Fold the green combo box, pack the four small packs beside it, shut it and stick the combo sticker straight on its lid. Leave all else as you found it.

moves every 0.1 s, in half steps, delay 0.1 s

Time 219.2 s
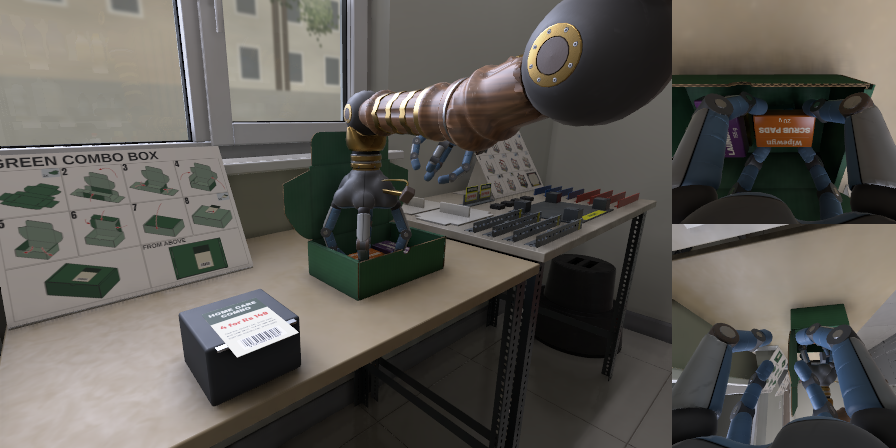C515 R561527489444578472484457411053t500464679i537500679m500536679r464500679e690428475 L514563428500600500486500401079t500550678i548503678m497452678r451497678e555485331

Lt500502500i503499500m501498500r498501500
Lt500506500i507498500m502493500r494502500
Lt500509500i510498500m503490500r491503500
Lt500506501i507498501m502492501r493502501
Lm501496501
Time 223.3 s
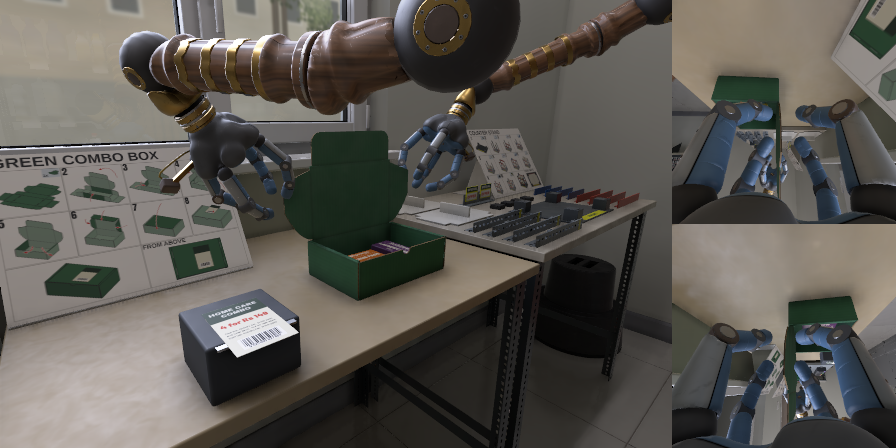C515 R552531482444578472485457411053t500464679i537500679m500536679r464500679e683432476 L467531420545578543411543516054t500536679i536500679m500463679r463500679e528477341

Rt500502500i497500500m500499500r502500500 Lt500498500i499500500m500502500r502500500
R492502491t500505500i494500500m500495500r505500500e485498505 L512500502500498500500t500494500i495500500m500505500r505500500
R479504483t500505500r505500500 L527504506500494500500
R473506477502498499500t500505500i494500500m500495500r506500500 L534508509500492500500t500494500i495500500m500505500r505500500
R473508477t500505500i494500500m500495500r506500500 L533508510501490502500t500494500i495500500m500505500r505500500
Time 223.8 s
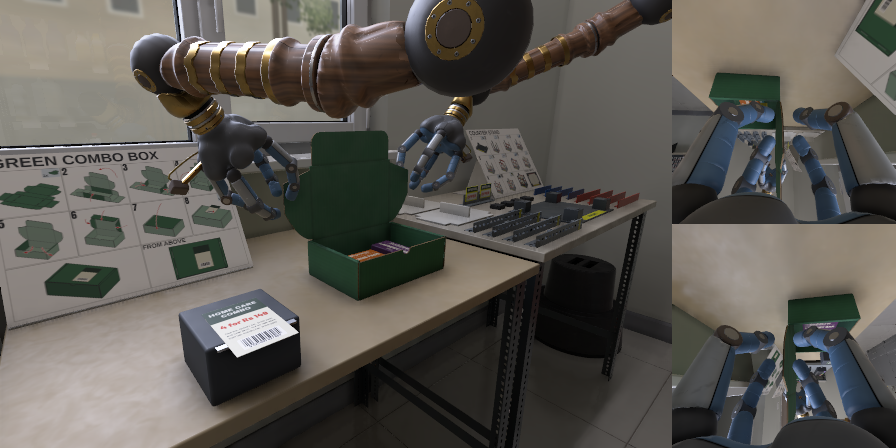C515 R549532480444578472485457411044t500468679i532500679m500532679r468500679e681431476 L471532422544578544411543513044t500531679i532500679m500467679r467500679e530478340

R473508479501498502500t500505500i494500500m500495500r506500500 L529508511501492502500t500494500i495500500m500505500r505500500
R475508482t500505500i494500500m500495500r506500500 L526508510502494499500t500494500i495500500m500505500r505500500
R477506482t500505500i494500499m500495500r506500499 L523506512t500494500i495500500m500505500r505500500
R481504482t500505500i493500499m500495500r506500499e476500504 L519506509500498500500t500494500i495500500m500506500r506500500
R488502488t500505500i494500500m500495500r506500500e482498503 L513504505t500500499i495500500m500506500r506500500
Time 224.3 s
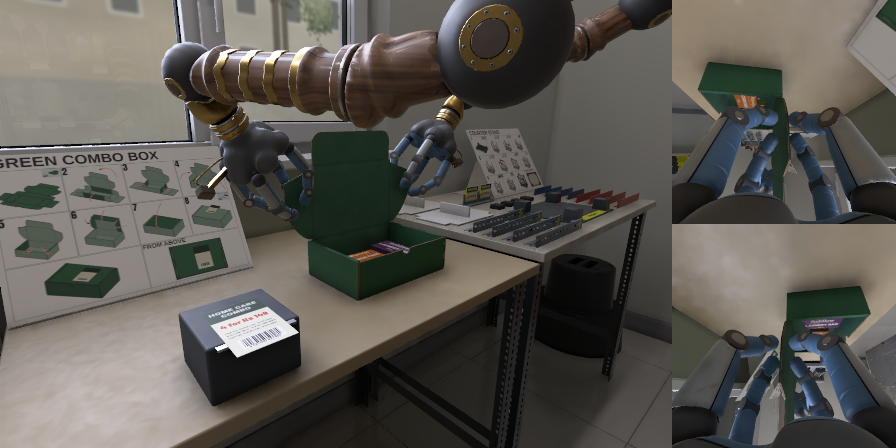C515 R542534475444578471487457411029t500476679i523500679m500525679r477500679e675434476 L478534425541578547410542509028t500522680i525500679m500475679r475500679e537481336

Rt500505500i495500500m500495500 Li495500500m500506500r506500500
Rt500505500i495500500m500495500r505500500 Li494500500m500506500r506500500
Rt500505500i494500500m500494500r506500500 Lt500501500i494500499m500506499r506500499
Rt500505500i494500500m500494500r506500500 Li494500499m500506499r506500499
Rt500506500i494500500m500494500r506500500 Li495500500m500506500r506500500
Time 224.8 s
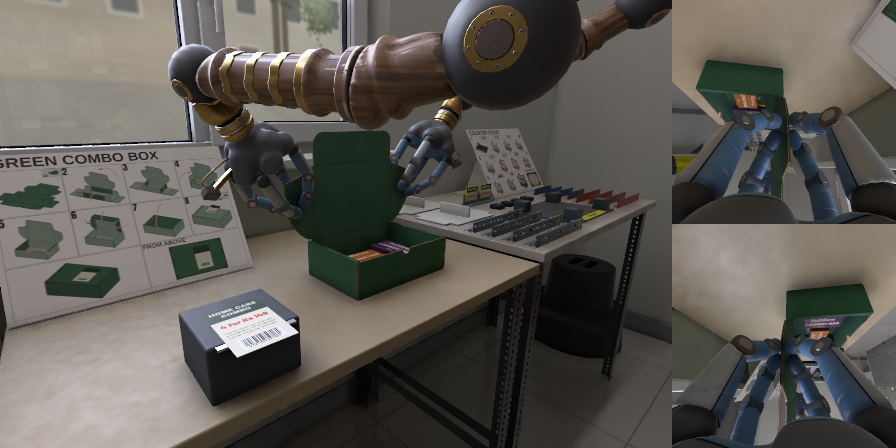C515 R541535474444578471486457411014t500484679i515500680m500518679r485500679e673433476 L479535426541579547410542508020t500523679i517500679m500484679r483500679e538482336

Rt500500499i499500499m500498499r506500499 Li495500500m500505500r501500499
Rr507500499 Li495500500m500501500
Rt500506497i492499496m499492496r506500496 Li494500500r499500499
Rt500512496i485499493m499486494r511501493 Li494500499
R504498494500508500500t500515493i478499488m499480489r517501488 L503498497500492500500t500499500i497500498m500504498r503500499
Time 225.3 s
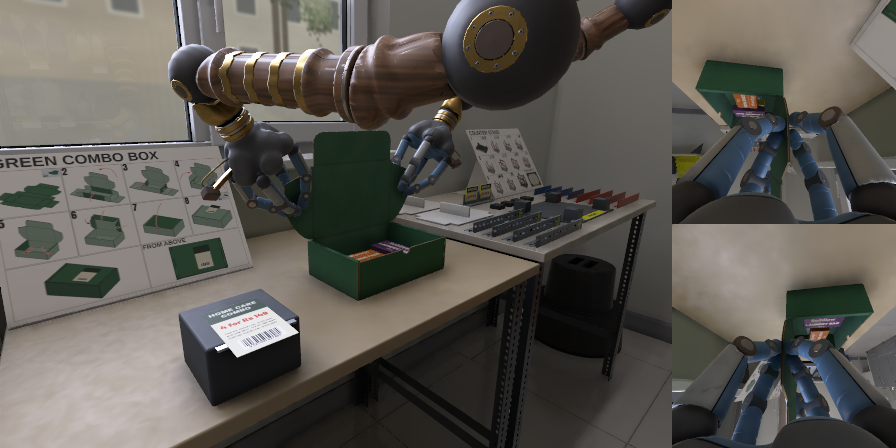C515 R541535474444578471486457411009t500486679i513501680m501515679r489499680e673433476 L479535426541578547410542508017t500522679i511500680m500486680r483500679e538482336

R505498491500516500500t500514492r519501488 L506498493502484499500t500494497i492500494m501511494r510500495
R508498488500524500500 L510498489502474499500t500490495i485500490m501517490r516500491
R508498483500532500500 L512498486500468500500t500489494i483499489m501519489r518499490
R509498481500536500500 L513498486500466500500r516499491
R508498479500538500500 L513498486502464499500r514498491
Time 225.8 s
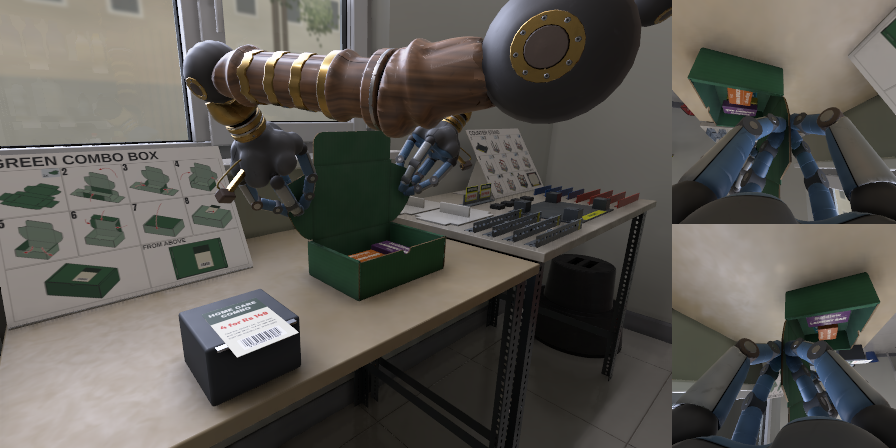C515 R542535472440578483468457415006t500488679i511501679m502513679r490500679e677432477 L481535425530579554410542489011t500520677i509502678m500489678r487501678e544485329

R507500480498538501500 L514500487502462499500m499517489
R504500479498542501500 L517500488502458499500
R503498477500546500500e530592413 L519500489502454499500r513498492
R500498476500552500500i481499488m497483489e514582417 L523500492502450499500
R498500475501554502500e500576419 L524500494502448499500
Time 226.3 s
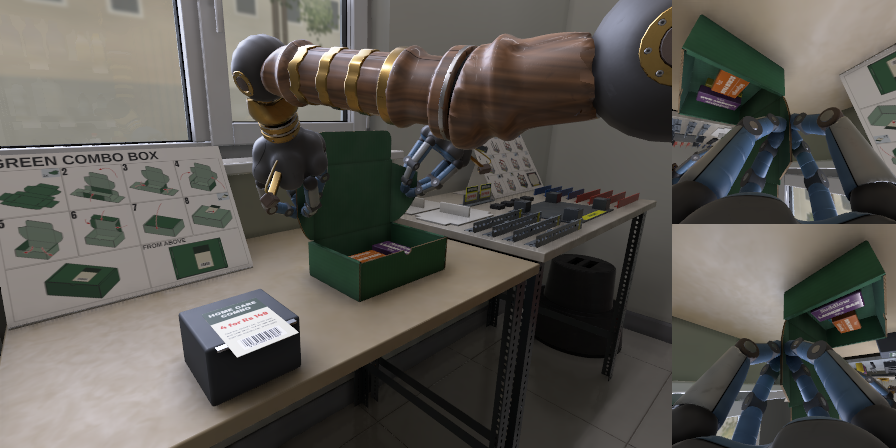C515 R544535467437578507439456434006t500488679i511501679m502513679r490500679e688451460 L485535422508578562421543456011t500520677i509502678m501489678r487501677e557488312

R495500474501556502500e487574419 L524500496502448499500
R493500473500556500500 L525500498502446499500
R491500474500556500500 L524500500502446499500
R489500474500554500500t500514492i481499489m496483491r517499489 L525500502502448499500
R484500474502548499500 L527500508502454499500t500492496i483497489
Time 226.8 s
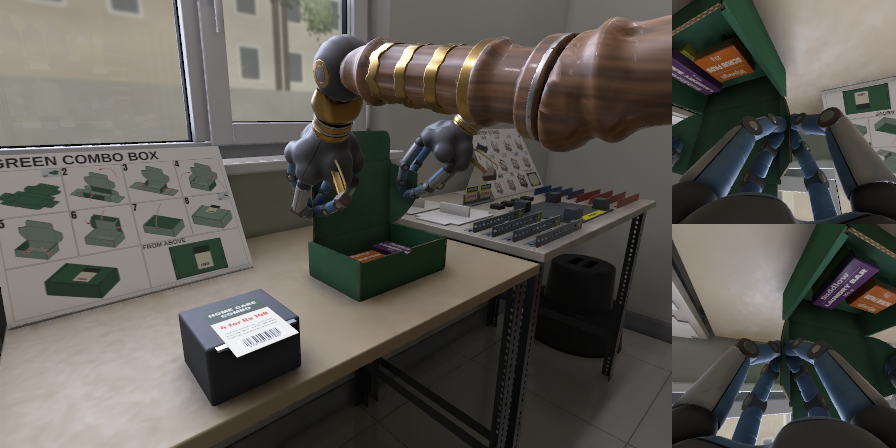C515 R542535462448577536415455473006t500488679i511501679m502514679r490500679e684471436 L490535422478578559452544424011t500519677i509502678m500489678r487501678e566488297

R483500475502542499500 L526500510500462500500
R480500474500532500500 L526498515501472502500
R476498475500522500500 L525498518501480502500r514496492
R476498480502516499500 L524500520500484500500
R477500482500512500500 L519500520499486498500t501495497i483498489m502516491r516493491
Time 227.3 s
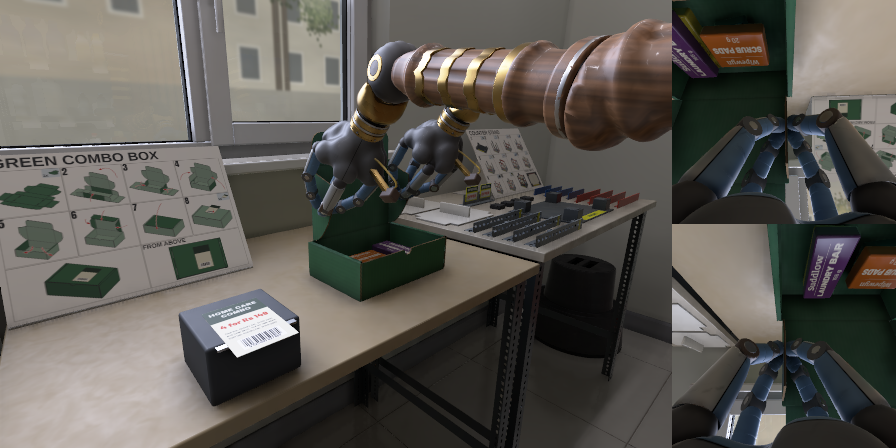C515 R537534458461577550411455500005t500488679i511502679m500512679r489498679e670483415 L495535425461577550476544414007t500517676i509501678m498491677r486504678e569488296

R483500486500506500500i481498489m499485491r519503488 L513500514m502515491
Rt500513493i481497489m500486492 Li482500488r516490491
R498502490500498500500i481496489 Lt501497499r516489491
Rm501486492r520504488 Lr516488491
Rt500511494i484496490m501488493r517504490 Lt500498499i484500490m502513492r514490492
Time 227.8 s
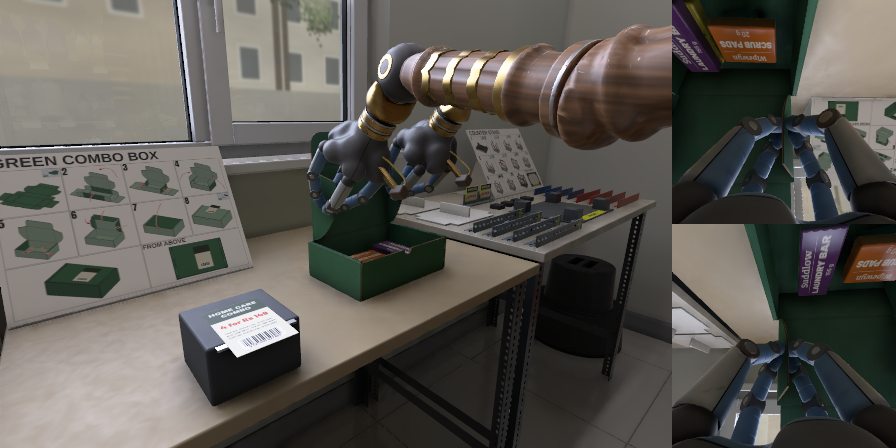C515 R535534457464577553411455505004t500489679i511503680m499512679r488498679e664485408 L497535427458577548481544412006t500516676i509501678m497492677r485505678e568488298

R502500495500494500500t500504497i493498496m500495497r507502496 L503502497500506500500t500499499i493500496m501505497r506496497
R512500497500488500500t500499500i501500500m500501500r499500500 L497500488500510500500t500500499i501500500m500499500r499500500
R521502504500484500500t500499500r499500500 L488500481499514498500t500501500i501500500m500499500
R529502511500480500500t500499500i501500500m500501500r498500500e547480549 L480500478499518498500t500502500i501500500m500499500r498500500
R528500514499476498500t500499499i502500499m500502499e551474552 L477500477500522500500t500502500i502500500m500498500r497500500
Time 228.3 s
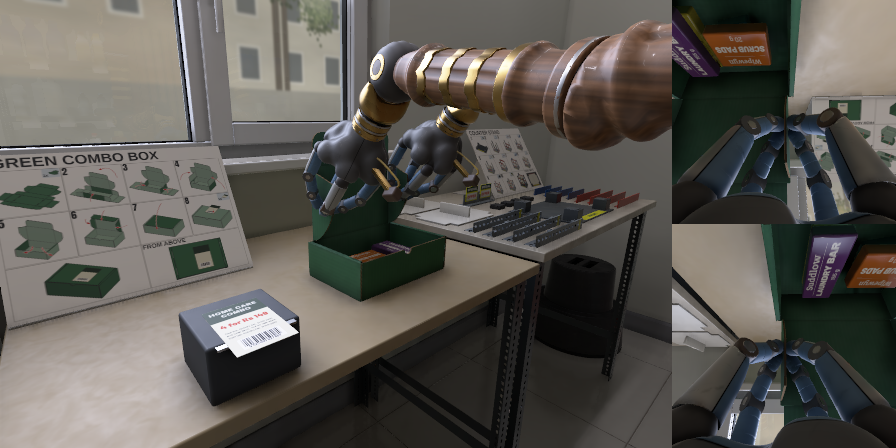C515 R538535458460577550411455498009t500486680i513503680m499514679r487498680e669483414 L495535425462577551474544414010t500518676i511501679m497489678r484506678e569488296

R527498512499474498500t500497499i504500499m499504499r495500499 L479498476500526500500t500504499i504500499m500495499r495499500
R532494508500466500500t500491499i510499499m499510499r491501499 L481494471500534500500t500513501i516500500m500482500r488497501
R542490506500458500500t500482500i515498500m499516499r486502500 L483490461500540500500t500522502i522499501m500473500r484496501
R554486505499458498500t500480499i517498500m500520499r483502500 L482486449500542500500t500523502i524499501m501472500r481496501
R563484505499460498500t500484499i518499500m501518500r482501500 L482482443500538500500t500514501i518500500m501483501r484498500
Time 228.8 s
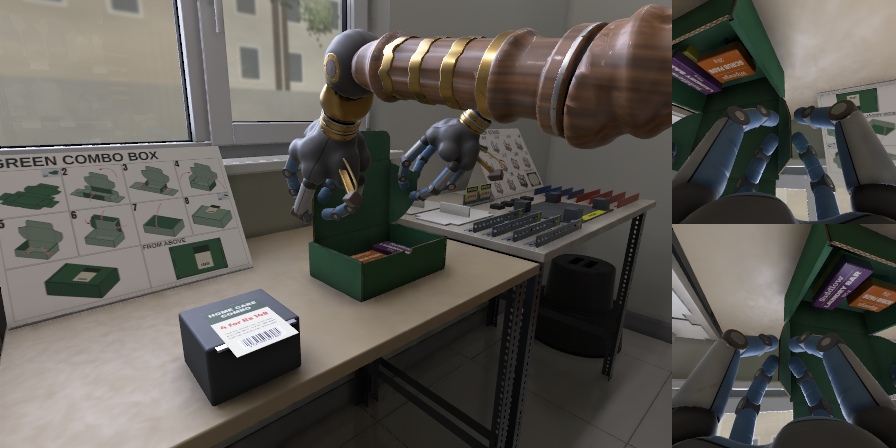C515 R547533460447577536415456471037t500471679i524501679m499527678r475499679e686472432 L490534417479577560449544426050t500538678i528500679m499468678r470502679e568487293

R567482515500460500500t500492500m501510501e583422566 L485454461497516497500t500504500i511500500m501493501r490499500
R567482523497460499500e577428547 L491422489491492495500t500498500
R544490537483476501500t500500501m500500501e546442541 L495418504489482496500t500496500r498499500
R516500552466496502500e504448555 L500430509492484497500
R499506559457506501500e481444571 L498440510492486497500
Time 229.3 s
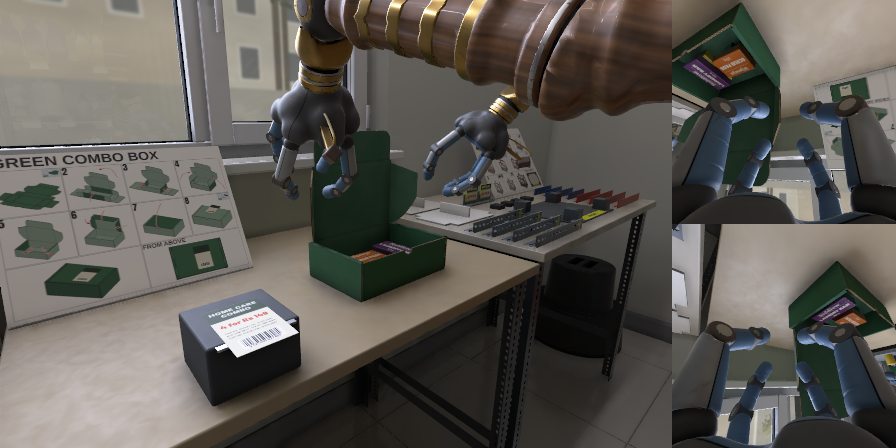C515 R561530466439578514427452452061t500460679i539501679m500540679r460500679e705454447 L488518411484581557447542426067t500543678i542500679m500457678r457500679e566488295

R491506560457510501500 L501444513492486497500
R483506557457510501500e458462555 L506448519494486496500
R480508554457510501500e452498525 L511450521494486496500
R478510549454512500500e446534497 L514450527494486496500
R469516539448514501500e428548490 L518448538492484497500
